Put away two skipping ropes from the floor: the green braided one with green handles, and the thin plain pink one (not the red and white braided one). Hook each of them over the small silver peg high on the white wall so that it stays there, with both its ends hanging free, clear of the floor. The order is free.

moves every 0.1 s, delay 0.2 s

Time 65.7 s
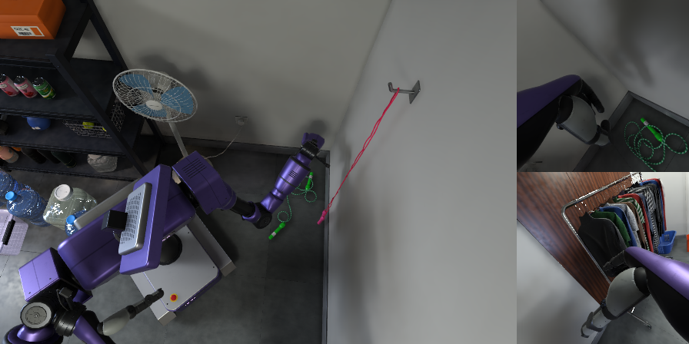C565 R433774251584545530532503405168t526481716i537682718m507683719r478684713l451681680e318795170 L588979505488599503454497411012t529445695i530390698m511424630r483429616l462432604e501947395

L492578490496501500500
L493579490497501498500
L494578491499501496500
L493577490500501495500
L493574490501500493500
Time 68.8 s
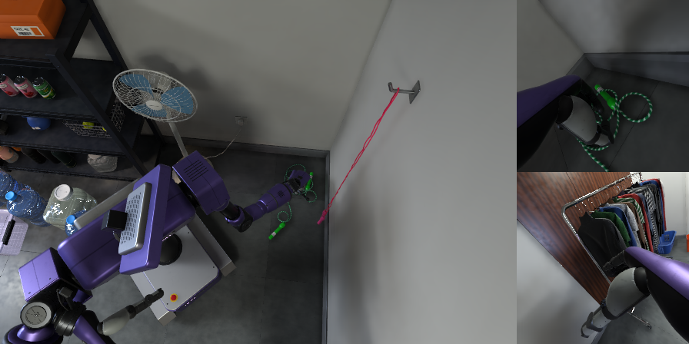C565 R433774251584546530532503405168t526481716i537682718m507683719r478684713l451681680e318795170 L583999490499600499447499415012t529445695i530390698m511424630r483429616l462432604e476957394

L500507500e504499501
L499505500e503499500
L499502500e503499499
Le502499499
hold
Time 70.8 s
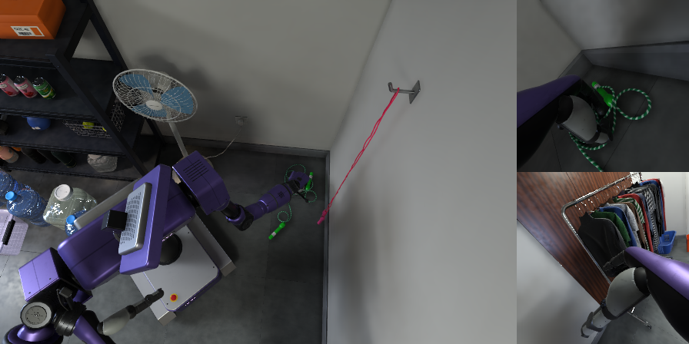C565 R433774251584546530532503405168t526481716i537682718m507683719r478684713l451681680e318795170 L583999490499600500447500415001t529439696i531400698m511424630r483429616l462432604e477957395

Li501506500
Lt500496500i501506500
L499501500t500495499i501507499
Lt500499499i500503499
Lt500491496i501509495m500500498r500500498l501499498
Lt501484493i503517491m500501494r500500495l501499495
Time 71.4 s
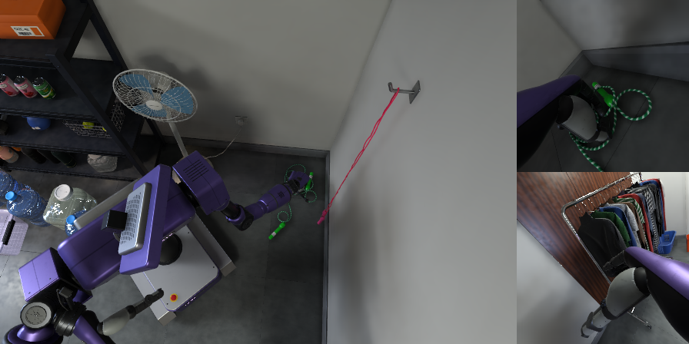C565 R433774251584546530532503405168t526481716i537682718m507683719r478684713l451681680e318795170 L583999491500600500447500415000t530435697i532405700m511424630r483429616l462432604e477957396

Lt502478490i504522487r500500495
Lm500500494r500500495l501499496
Li503519489m500500494r500500495l501499496
Lm500500494r500499495l501499496
Lm500500495r500499495l501499496
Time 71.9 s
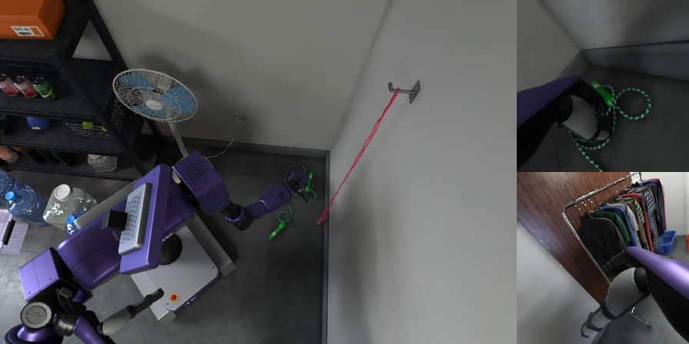C565 R433774251584546530532503405168t526481716i537682718m507683719r478684713l451681680e318795170 L583999490499600500447499415000t532432696i533409697m511424621r483429609l463430598e477957396

Lm500500495r500499495l500499496
Li504518490m500500495r499499495l500499496
L501495501499500500500m500499495r499499495l500499496
L503488502498500501500r499498496l500499497
L505478504496500502500m500498497l500499498
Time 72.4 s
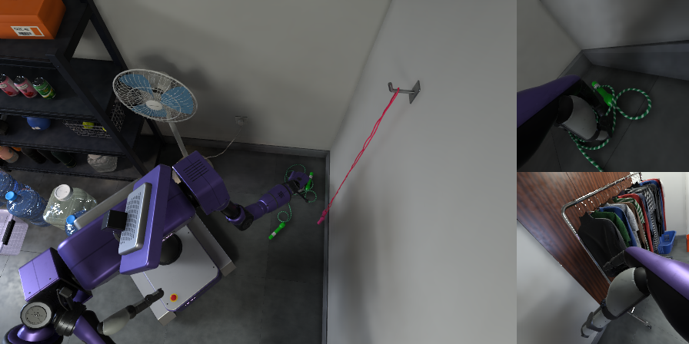C565 R433774251584546530532503405168t526481716i537682718m507683719r478684713l451681680e318795170 L583999490499600499447499415000t531432695i532409697m512424613r483428601l462428591e477957396

L507470506495499502500m500498498r500498498
L508463507493499502500r500497498l500499499
L509456507492500501500
L509449508491501499500r499498499
L509444508490502497500e510497508
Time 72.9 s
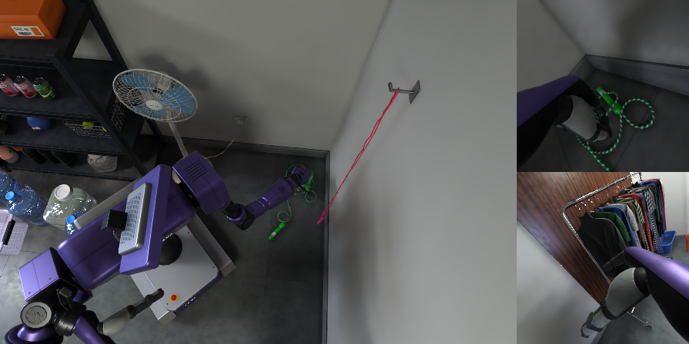C565 R433774251584546530532503405168t526481716i537682718m507683719r478684713l451681680e318795170 L586999492498600491448491415000t531432696i532409697m512421610r483425598l461427589e479956397

L509442508490502496500
L509442507490503494500
L507443506491503493500
L505442506492503492500
L505443506492504491500
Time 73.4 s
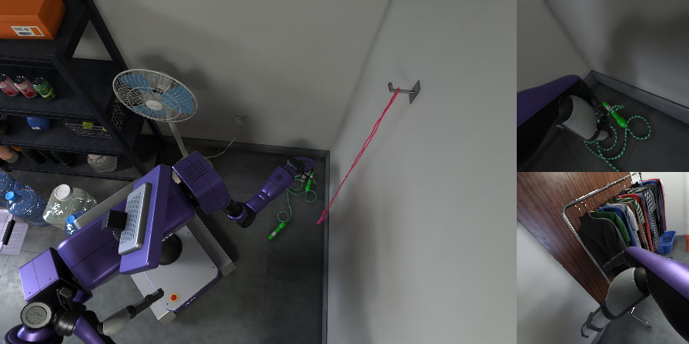C565 R433774251584546530532503405168t526481716i537682718m507683719r478684713l451681680e318795170 L591999494506598479444486419000t531432696i532409697m512421610r482425598l461426589e480956399

L504446505493504491500e506498509
L503452505494503491500e506498506
L502457504495503492500e504499505
L501462503496503493500e503499505
L501467502497502494500
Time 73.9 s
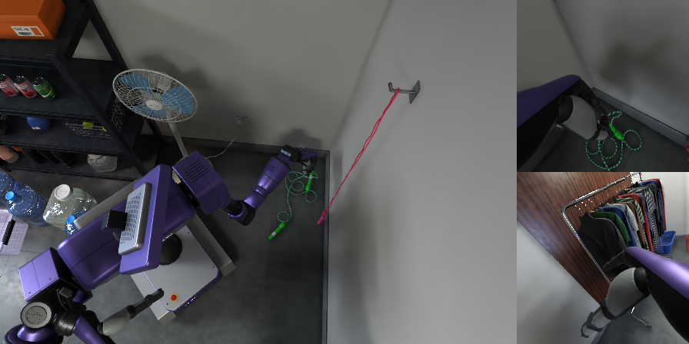C565 R433774251584546530532503405168t526481716i537682718m507683719r478684713l451681680e318795170 L594999496522593470436490423000t531432696i532409697m512421610r482425598l461426589e479956403

L501477502497502496500
L500490501498501498500
hold
hold
hold
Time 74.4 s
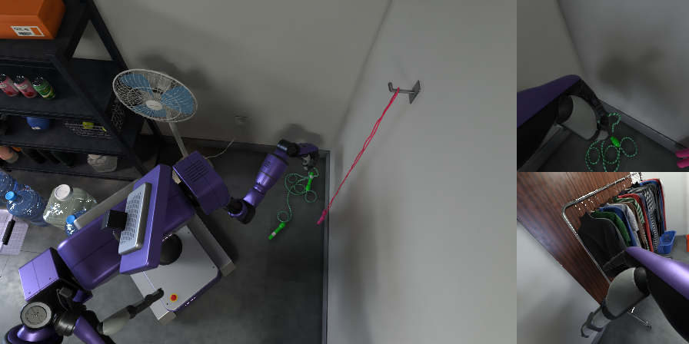C565 R433774251584546530532503405168t526481716i537682718m507683719r478684713l451681680e318795170 L594997496527591468434493425000t531432696i532409697m512421610r482425598l461426589e480956405

hold
hold
hold
hold
hold
